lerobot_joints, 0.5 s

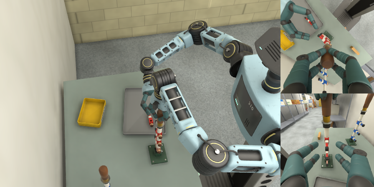R joints 32 69 -48 101 142 -61 0, 431 -166 242, 0 94 -34, 100 0 0, 42, tips 19 -29 131, 19 29 131, -19 29 131, -19 -29 131. L joints 101 3 -83 80 -81 99 -150, 430 -69 356, 0 0 -100, -66 75 0, 4, tips 19 10 130, 19 -10 130, -19 -10 130, -19 10 130. Torso joints 720. Base. Camera 615 596 1403, -9 -60 -80, -99 17 -1
{"right_j1.pos": 32.2, "right_j2.pos": 68.6, "right_j3.pos": -47.9, "right_j4.pos": 101.4, "right_j5.pos": 141.5, "right_j6.pos": -61.3, "right_j7.pos": -0.1, "right_grip.pos": 38, "right_thumb_x.pos": 18.6, "right_thumb_y.pos": -29.1, "right_thumb_z.pos": 131.1, "right_index_x.pos": 18.6, "right_index_y.pos": 29.0, "right_index_z.pos": 131.2, "right_middle_x.pos": -18.6, "right_middle_y.pos": 29.3, "right_middle_z.pos": 130.7, "right_ring_x.pos": -18.6, "right_ring_y.pos": -28.9, "right_ring_z.pos": 131.0, "left_j1.pos": 100.7, "left_j2.pos": 2.6, "left_j3.pos": -82.7, "left_j4.pos": 79.6, "left_j5.pos": -80.7, "left_j6.pos": 99.3, "left_j7.pos": -150.1, "left_grip.pos": 3, "left_thumb_x.pos": 19.2, "left_thumb_y.pos": 9.8, "left_thumb_z.pos": 130.2, "left_index_x.pos": 18.6, "left_index_y.pos": -10.3, "left_index_z.pos": 130.2, "left_middle_x.pos": -18.6, "left_middle_y.pos": -10.4, "left_middle_z.pos": 130.2, "left_ring_x.pos": -18.6, "left_ring_y.pos": 10.4, "left_ring_z.pos": 130.1, "t1.pos": 720.1, "forward.pos": 0.0, "left.pos": 0.0, "turn_left.pos": 0.0}

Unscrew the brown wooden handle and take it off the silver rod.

{"right_j1.pos": 32.1, "right_j2.pos": 68.8, "right_j3.pos": -47.8, "right_j4.pos": 101.6, "right_j5.pos": 141.6, "right_j6.pos": -61.2, "right_j7.pos": -0.2, "right_grip.pos": 38, "right_thumb_x.pos": 18.6, "right_thumb_y.pos": -28.5, "right_thumb_z.pos": 131.1, "right_index_x.pos": 18.6, "right_index_y.pos": 29.3, "right_index_z.pos": 131.2, "right_middle_x.pos": -18.6, "right_middle_y.pos": 29.4, "right_middle_z.pos": 130.6, "right_ring_x.pos": -18.6, "right_ring_y.pos": -29.1, "right_ring_z.pos": 131.1, "left_j1.pos": 104.0, "left_j2.pos": 2.9, "left_j3.pos": -86.3, "left_j4.pos": 79.9, "left_j5.pos": -77.3, "left_j6.pos": 96.4, "left_j7.pos": -83.7, "left_grip.pos": 0, "left_thumb_x.pos": 18.2, "left_thumb_y.pos": -10.7, "left_thumb_z.pos": 117.7, "left_index_x.pos": 18.6, "left_index_y.pos": 22.7, "left_index_z.pos": 108.1, "left_middle_x.pos": -18.6, "left_middle_y.pos": 22.1, "left_middle_z.pos": 107.3, "left_ring_x.pos": -18.6, "left_ring_y.pos": -22.3, "left_ring_z.pos": 107.6, "t1.pos": 720.0, "forward.pos": 0.0, "left.pos": 0.1, "turn_left.pos": 0.0}
